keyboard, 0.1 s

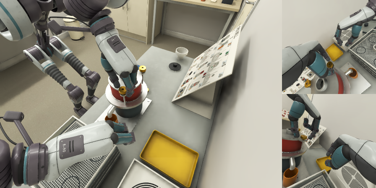R -62 360 135, 36 87 32, 89 -43 16, 15, tips 21 40 153, 30 76 154, 6 75 154. L -57 317 284, 0 100 0, -75 1 66, 21, tips 22 -29 153, 23 -85 155, 9 -55 81. Base. Camera 540, 0 77 63, 100 -1 0

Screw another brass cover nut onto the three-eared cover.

L> z11 middle 0 0 3
